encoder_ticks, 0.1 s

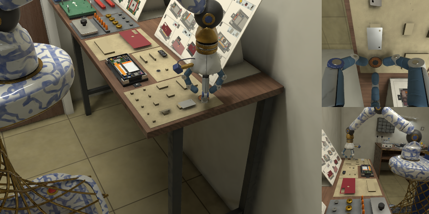R joints 21 51 -8 84 9 45 -92, 541 -246 821, 0 -1 -100, 51 86 -1, 38, tips 0 -27 133, 23 13 133, -24 14 133. Torso joints 526. Base. Camera 37 -980 1436, 35 72 -60, 89 -45 -2
2292,2625,1953,3005,2146,2565,996,38,0,-27,133,23,13,133,-24,14,133,526,0,0,2048

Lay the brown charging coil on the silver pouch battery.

2293,2628,1954,3004,2146,2562,995,38,0,-27,133,24,14,133,-24,14,133,526,0,0,2048
